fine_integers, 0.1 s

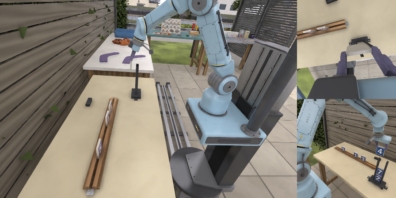R 546 -193 298, 32 0 -95, 0 -100 0, 55. Camera 513 711 596, -8 -84 -54, -100 5 8
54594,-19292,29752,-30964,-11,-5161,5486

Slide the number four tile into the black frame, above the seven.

51898,-21951,31799,-30966,-16,-5140,4700
